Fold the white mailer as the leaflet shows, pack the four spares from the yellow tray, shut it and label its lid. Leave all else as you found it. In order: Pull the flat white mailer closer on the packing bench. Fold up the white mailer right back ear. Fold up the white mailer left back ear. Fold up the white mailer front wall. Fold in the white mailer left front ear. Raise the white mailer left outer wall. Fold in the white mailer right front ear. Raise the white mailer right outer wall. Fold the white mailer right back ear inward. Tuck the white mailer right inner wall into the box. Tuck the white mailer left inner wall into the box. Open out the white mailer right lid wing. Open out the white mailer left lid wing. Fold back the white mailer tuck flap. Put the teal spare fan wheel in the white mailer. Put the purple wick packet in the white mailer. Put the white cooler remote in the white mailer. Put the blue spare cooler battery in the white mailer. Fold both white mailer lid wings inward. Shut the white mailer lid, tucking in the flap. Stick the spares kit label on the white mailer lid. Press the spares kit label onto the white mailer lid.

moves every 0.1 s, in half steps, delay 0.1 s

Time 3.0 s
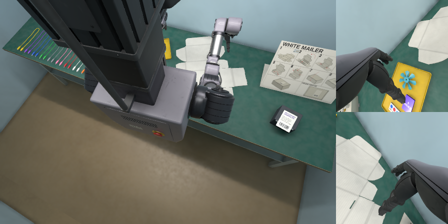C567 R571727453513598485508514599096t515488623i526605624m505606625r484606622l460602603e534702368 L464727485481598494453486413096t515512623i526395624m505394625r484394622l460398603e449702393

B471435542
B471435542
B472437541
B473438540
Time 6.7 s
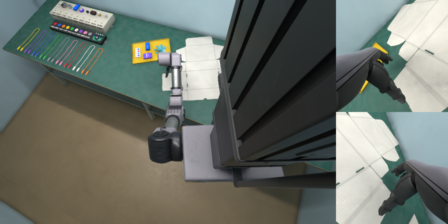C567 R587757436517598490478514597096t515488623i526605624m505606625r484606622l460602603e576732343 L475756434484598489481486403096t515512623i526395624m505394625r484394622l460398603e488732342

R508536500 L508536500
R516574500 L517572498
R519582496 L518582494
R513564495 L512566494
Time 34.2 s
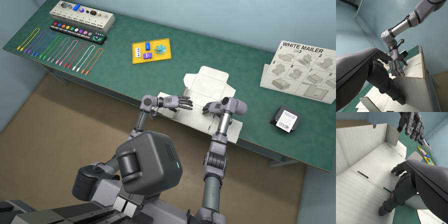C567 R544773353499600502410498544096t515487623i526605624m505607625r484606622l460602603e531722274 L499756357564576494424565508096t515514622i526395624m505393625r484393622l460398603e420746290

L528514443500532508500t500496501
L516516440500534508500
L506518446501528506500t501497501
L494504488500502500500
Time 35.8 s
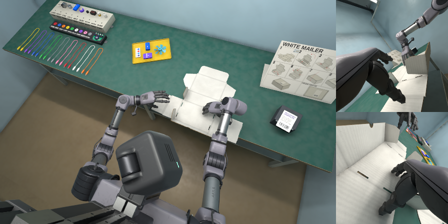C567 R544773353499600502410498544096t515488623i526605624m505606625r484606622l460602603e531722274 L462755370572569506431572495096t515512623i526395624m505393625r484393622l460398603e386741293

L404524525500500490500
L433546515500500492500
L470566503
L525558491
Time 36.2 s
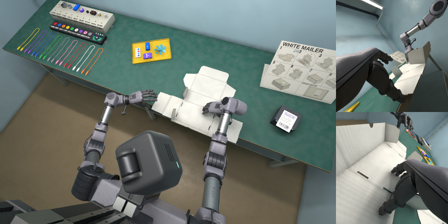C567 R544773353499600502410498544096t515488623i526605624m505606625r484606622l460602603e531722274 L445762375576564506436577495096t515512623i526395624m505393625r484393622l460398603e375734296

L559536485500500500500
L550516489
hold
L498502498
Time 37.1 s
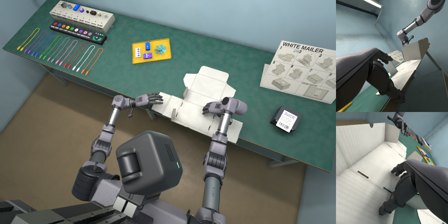C567 R544773353499600502410498544096t515488623i526605624m505607625r484606622l460602603e531722274 L454768374576564506436577495096t515512623i526395624m505393625r484393622l460398603e384738296

L519432490
L526418485
L531422482t501497501
L540424478500500502500
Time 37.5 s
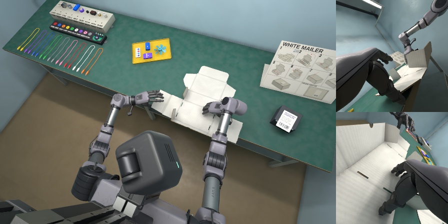C567 R544773353499600502410498544096t515488623i526605624m505606625r484606622l460602603e532722274 L457757373576565507435576495096t514515622i526395624m505393625r484393622l460398603e381738295

Rm500489503 L549432474499500504500t502496502
L558440470499500504500t502495502
L565444468499500506500
Rm500490503 L572452465498500508500
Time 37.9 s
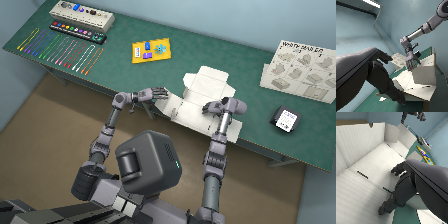C567 R544773353499600502410498544096t515488623i526605624m505606625r484606622l460602603e531722274 L466742369574567506433574495096t515514622i526395624m505393625r484393622l460398603e383740293

L576462462498500508500t501496501
L579474461498500510500
L579484461499500512500t500497501
Rm500490504 L581494461499500514500t500499500
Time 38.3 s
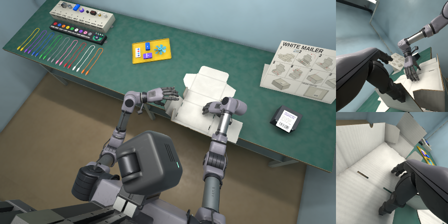C567 R544773353499600502410498544096t515488623i526605624m505606625r484606622l460602603e531722274 L482734362569572505428569495096t516510624i526395624m505393625r484393622l460398603e400745291

L579506461499500514500
L574518462499504512500
L563526465498510508500t500501499
L548532470500522500500t500502499
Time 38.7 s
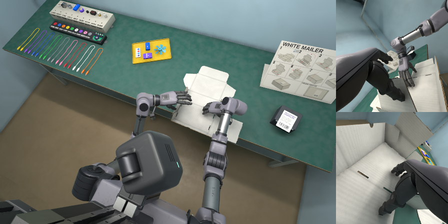C567 R544773353499600502410498544096t515488623i526605624m505607625r484606622l460602603e531722274 L498734354562578504422562495096t515509624i526395624m505393625r484393622l460398603e426747285

L528530476500528492500
L480510499499514494500
L435490526500498500500
Rm500488503 L409480541500490502500t501499500
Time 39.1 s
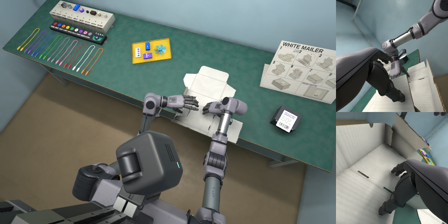C567 R544773353499600502410498543096t515488623i526605624m505608625r484606622l460602603e531722274 L504738351563577495423563506096t515510623i526395624m505393625r484393622l460398603e429746286

L408476542499488504500t501497500
L408478542500490508500
Rm500488504 L412480543499492512500t500500501
L414482542499494514500t500503501
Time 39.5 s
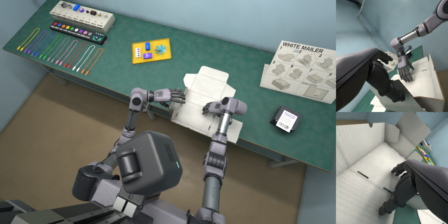C567 R544773353499600502410498544096t515488623i526605624m505606625r484606622l460602603e531722274 L485734360560580500420560500096t516508623i526395624m505393625r484393622l460398603e409744295

L424480538500496518500
L460472522499498520500t500502500
L504464501499500520500
L543460481499502522500
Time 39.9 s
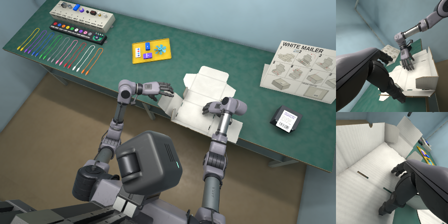C567 R543773353499600502410498544096t515488623i526605624m505605625r484606622l460602603e532722274 L470729368550587502413550497096t516511623i526395624m505393625r484393622l460398603e398737303

Rm500490503 L554464471500504527500
L536486469499506531500
L508510475499506531500
Rm500488504 L495516485499502520500
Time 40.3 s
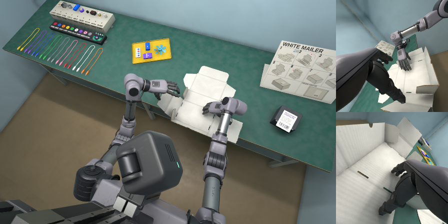C567 R544773353499600502410498543096t515488623i526605624m505607625r484606622l460602603e531722274 L478722364533594500406533500096t516512623i526395624m505393625r484393622l460398603e418735307

hold
hold
hold
hold
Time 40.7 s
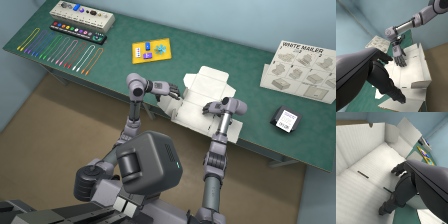C567 R544773353499600502410498544096t515488623i526605624m505607625r484606622l460602603e531722274 L478724362525597500403525500096t516512623i526395624m505393625r484393622l460398603e423735306

hold
L497502497
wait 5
Lr500501500
Lr502518501l501505503
Lr504548490l507532506
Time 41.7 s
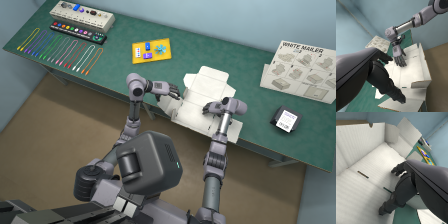C567 R544773353499600502410498544096t515488623i526605624m505607625r484606622l460602603e531722274 L478724362525597500403525500096t516512623i526395624m505393625r484394622l460398603e423735306

Lr505562461l512559488
Lr503544449l511556462
Lr501518461l505530452
Lr500502480
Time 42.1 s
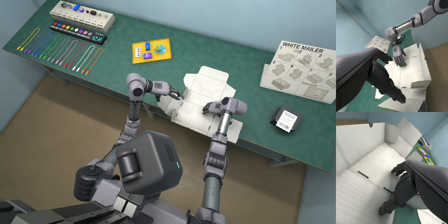C567 R544773353499600502410498544096t515488623i526605624m505607625r484606622l460602603e531722274 L478724362525597500403525500096t516512623i526395624m505393625r489458587l472456592e423735306

Lr500500492l500500490
Ll500500497
Lr500500498
Rm500488503
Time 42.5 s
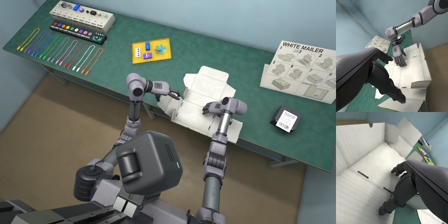C567 R544773353499600502410498544096t515488623i526605624m505607625r484606622l460602603e531722274 L478724362525597500403525500096t516512623i526395624m505393625r489460567l473463560e423735306

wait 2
R496514491492504492500 L517510496501504504500t499494501i500501500m500502500
R495494493495506497500 L538516494502508511500t499491501i500504501m500505500
R500464492497506497500 L551518493502510511500t500489501i499507501m500508500
R506436491500508500500m500495501 L550516495502510511500t500489500i499507499m500510500
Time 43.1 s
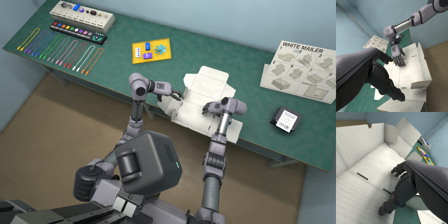C567 R543772353498600501411498545096t515488623i526605624m505601627r484606622l460602603e531722273 L481726362521598500402521503095t515507624i525399626m505395625r489460566l473463560e429734306

R511440486508514508500m500507498 L548518499502510511500t500489500i500505498m500511500
R521470472512520517500m500510497 L548516499502510511500t500489500i500504498m500511500
R526486459515524522500m500509497 L549520493501510513500t500489500i500504499m500511500
R526488459517526522500m500505499 L548518495502510511500t500489500i499507500m500511500
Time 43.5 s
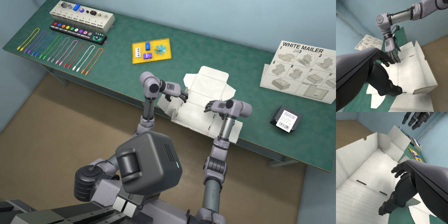C567 R545762350493599507416490553096t515488623i526605624m505602626r484606622l460602603e533728267 L491730362514599499402514511070t515493624i525408625m505409625r489460566l473463560e443730304

R525488461519526523500 L548516497502510511500t500488500i499510500m500511500
R525488461519524523500 L546516496502510511500t500490500i499511500m500511500
R526488459519524523500 L544522496502510511500t500492500i499511500m500511500
R522490458519524523500 L540526497502508509500t500499500i499511500m500505500
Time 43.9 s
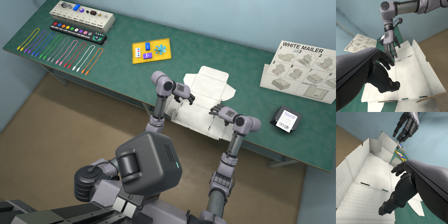C567 R550758342480595523430470565096t515488623i526605624m505607625r484606622l460602603e540739250 L501733360506600499402506518044t515480624i524418625m505422625r489460566l473463560e454724302

R512494449521524523500 L531532497503506507500t500498500i500505500m500505500
R500498436522524521500 L521540497501504504500i500505500
R485504421522524519500 L511550498502502502500t500497500i500501500l500500499
R471508411523522518500 L502556500t501486497i499508499m500507498r500500498l500500498
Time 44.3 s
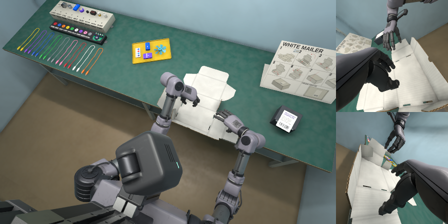C567 R553756332472587540448451569096t515488623i526605624m505607625r484606622l460602603e546746228 L508740360501600499403501523033t515476624i523428625m505430625r489460566l473463560e459722300

R458514414521520515500 L500558500t499500500i500502500m500500501r500501500l500500499
R450518431520520513500 L500560500t500503500m500499500r500500501
R444526485512516509500 L498560500m500497501r500500501l500500501
R443530532505512503500 L498560502
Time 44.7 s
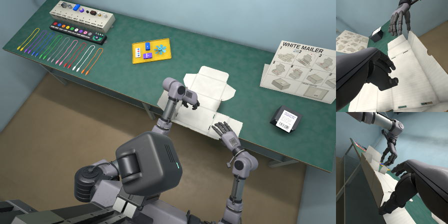C567 R545758316471577557464436568096t515488623i526605624m505607625r484606622l460602603e543749199 L508752360500600500403500524026t515473624i522432625m505432625r489460566l473463559e457725298

R460522540502506502500 L497558505
R486508517 L499554504
L503556497500500502500
L498556498501500504500
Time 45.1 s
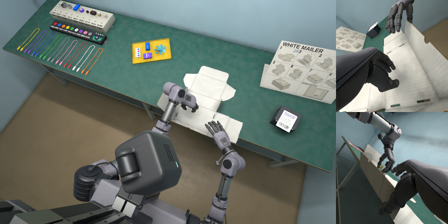C567 R537762322472574561470433568096t515488623i526605624m505607625r484606622l460602603e528754204 L507764361500600500403500523029t515476624i522431625m505431625r489460566l473463559e455728296

L488550506503500505500
L486544507505500505500
L491530502503500505500
Li500499501
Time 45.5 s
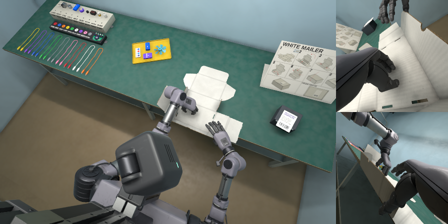C567 R538762321472575561469433568096t515488623i526605624m505607625r484606622l460602603e528753203 L507772361498600501403497524029t515476624i522432624m505432625r489460566l473463559e454729296

Lm500497501
Lt500500501i500497502
Lt500497500m500499501
Lt500492499i500500501m500502500r500500498l500499498
Lt501488497i500503500m500505499r500500497l500500497
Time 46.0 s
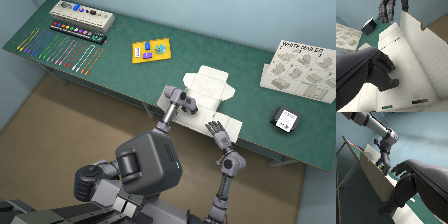C567 R538762321472575561469433568096t515488623i526605624m505607625r484606622l460602603e528754203 L507772361498600501403498524028t515475624i522432624m505432624r489460566l473463559e454729296

R497500497 Lt501492498i500502500m500503499r500500497
L487528501t500499500i500501501m500501500r500500497l500500498
Lt499510502i500496502m500494502r500500503l500500503
Lm500493502l500500503
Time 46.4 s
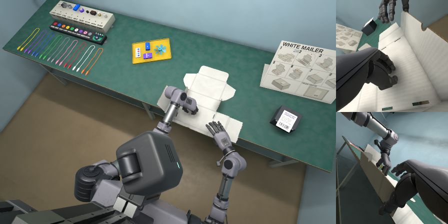C567 R538762321472575560469433568096t515488623i526605624m505607625r484606622l460602603e528754203 L508773361498600501403498524016t516466622i522434623m505436624r489460563l473463556e454729296

Lt499511502i500495503m500492502
R498500500 Lt499509502m500493502
Lt499508501i500496503m500494502
Rr500498500 Lt500505501m500495502
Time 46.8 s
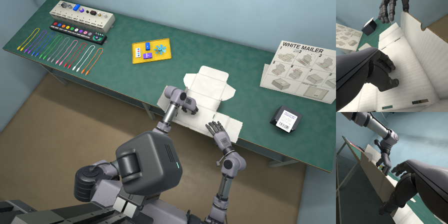C567 R538762321472575561469433568096t515488623i526605624m505607625r484606622l460602603e528754203 L507772361498600501403498524029t515475624i522432624m505431625r489460566l473463559e454729296

Rr502480500l502492504 Li500495502
Rr504448486l508464505 Lt500498500
Rr505438457l512440485 Lt500496500i500495502
Rr503458447l510447458 Lt500496499i500495502m500497502
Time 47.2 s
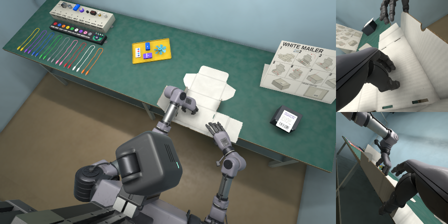C567 R538762321472575561469433568096t515488623i526605624m505607625r486582621l463590608e528754203 L507772361498600501403498524034t515480625i522432625m505430625r489460566l473463559e454729296

Rr500486460l505473455 Lt501496499i500494502
Rr500499487
Rr500500495l500501490 Lt500499500
Rl500500496 Lt500501500m500498501
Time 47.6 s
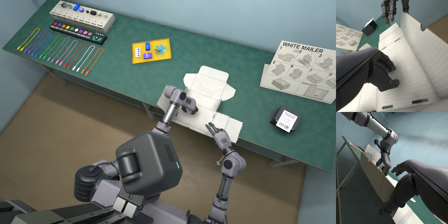C567 R538762321472575561469433568096t515488623i526605624m505607625r489540568l473537564e528754203 L507772361498600501403498524029t515475624i522432625m505430625r489460566l473463559e454729296

Rl500500497
Li501493501
hold
R507492516500498500500
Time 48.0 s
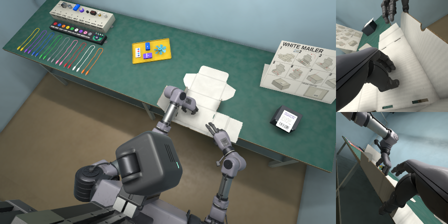C567 R538762321472575561469433568096t515488623i526605624m505607625r489540566l473537560e528754203 L507772361498600501403498524030t515476624i522432625m505430625r489460566l473463559e454729296

R517482541500494500500 Li501492502m500499502
R519476560500486500500
R509476566500478500500
R491478564500476500500
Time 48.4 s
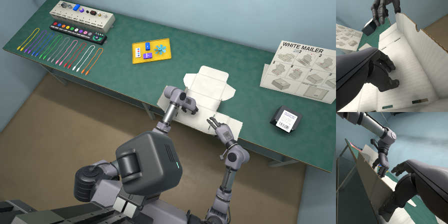C567 R541759330468575558465433566096t516487622i526605624m505607625r489540566l473537559e532753212 L507772361498600501403498524030t515476624i522432625m505430625r489460566l473463559e454729296

R474480562500476500500
R457486552500476498500 Li501491502
R445492541498478498500 Lm500499501
R439502525495476497500t499503501
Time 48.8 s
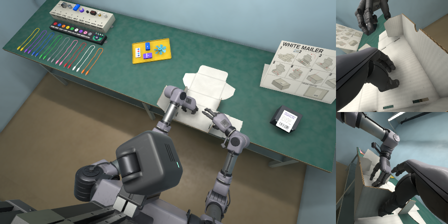C567 R534755342459575552453434558096t515486622i526605624m505607625r489540566l473537559e533749231 L507772362498600502403498524030t515476624i522431625m505430625r489460566l473463559e454729296

R435506514493474494500t499504501 Li501491502
R436510500493472494500t500504501
R437512490495470495500t501504501 Lm500500501
R441516478495468495500 Li501491502
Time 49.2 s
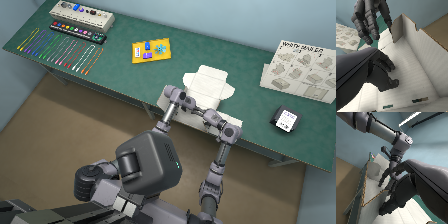C567 R521756344453578540440438551096t514488623i526605624m505607625r489540566l473537559e526747242 L507772362498600502403498524030t515476624i522431625m505430625r489460566l473463559e454729296

R447518471495470495500t501503501
R481510483498488498500
R528496504502516502500t502503500
R562486514503532507500 Li501491502m500501501
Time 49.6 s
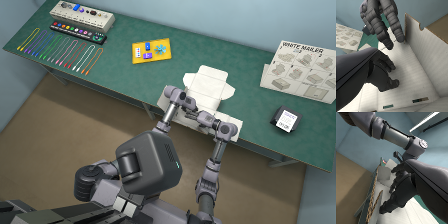C567 R514758341450580532432440543096t514491623i526605624m505607625r489540566l473537559e522746246 L507772362498600502403498524031t515476624i522431625m505429626r489460566l473463559e454729296

R573484513504536509500
R581488496508536508500 Lm500501501
R588494473508532508500t500497500 Li501490502
R593498452507526506500t499496500
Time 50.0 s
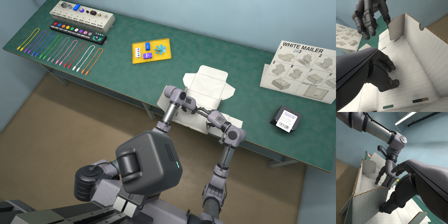C567 R531755343456576547448435556096t516492623i526605624m505607625r489540566l473537559e530748239 L507772362498600502403498524030t515476624i522431625m505430626r489460566l473463559e454729296

R590500441507518506500t499496500
R587502434507512506500 Lm500502500
R586502429505508505500
R586504431505506503500
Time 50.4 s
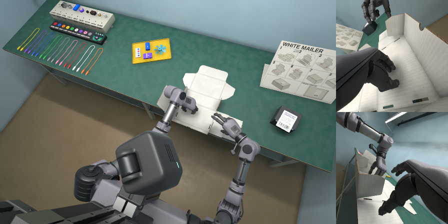C567 R550754331459572556458431558096t515488623i526605624m505607625r489540566l473537559e547747221 L507772362499600502403498524030t515476624i522431625m505430626r489460566l473463559e454729296

R585510435507504506500
R586516438509502506500
R587520436509500506500
R565538449507500506500 Li501490501
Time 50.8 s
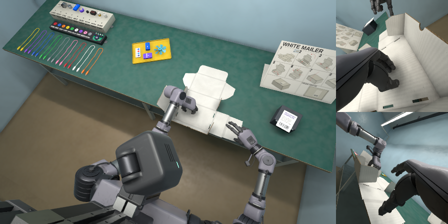C567 R568756319458567561462426555096t515488623i526605624m505607625r489540566l473537559e564739206 L507772362498600501403498524030t515476624i522431626m505431626r489460566l473463559e454729297

R533562471505500505500
R488562506 Li501489502
R455542537 Lm500499500
R455520537
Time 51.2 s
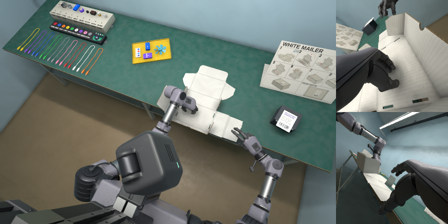C567 R573766316456564563464423553096t515488623i526605624m505607625r489540566l473537559e566737205 L507772362498600502403498524029t515476624i522431625m505432625r489460566l473463559e454729297

R478508515
hold
Rt502505502
Rt502506502
